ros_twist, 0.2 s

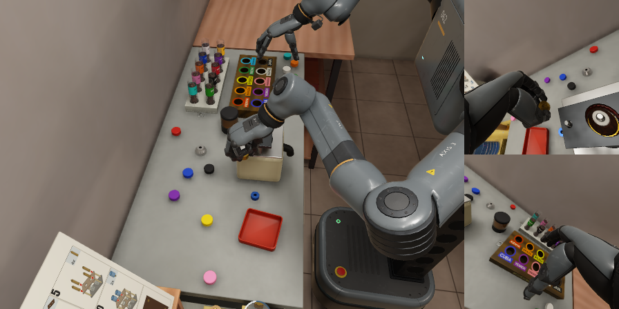R 489 -261 996, 0 0 -100, 100 -1 0, 96, tips 17 -13 122, 29 106 123, 6 107 125, -18 107 121. L 547 142 964, -1 0 -100, -94 -33 0, 17, tips 17 -28 123, 25 -62 124, 6 -60 124, -14 -43 56. Base. Camera 472 717 1642, 12 -64 -76, -99 -16 -2

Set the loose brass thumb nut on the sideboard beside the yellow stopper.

right_twist: {linear: {x: 0.000, y: 0.000, z: 0.000}, angular: {x: 0.00, y: 0.00, z: 0.00}}
right_gripper: {position: 0.096}
right_thumb: {thumb_x: 0.000, thumb_y: 0.000, thumb_z: 0.000}
right_index: {index_x: 0.000, index_y: 0.000, index_z: 0.000}
right_middle: {middle_x: 0.000, middle_y: 0.000, middle_z: 0.000}
right_ring: {ring_x: 0.000, ring_y: 0.000, ring_z: 0.000}
left_twist: {linear: {x: 0.063, y: 0.078, z: -0.141}, angular: {x: -0.03, y: 0.04, z: -0.68}}
left_gripper: {position: 0.002}
left_thumb: {thumb_x: 0.000, thumb_y: -0.006, thumb_z: -0.005}
left_index: {index_x: 0.000, index_y: 0.000, index_z: 0.000}
left_middle: {middle_x: 0.000, middle_y: 0.000, middle_z: 0.000}
left_ring: {ring_x: 0.000, ring_y: 0.000, ring_z: 0.000}
cmd_vel: {linear: {x: 0.000, y: 0.000}, angular: {z: 0.00}}
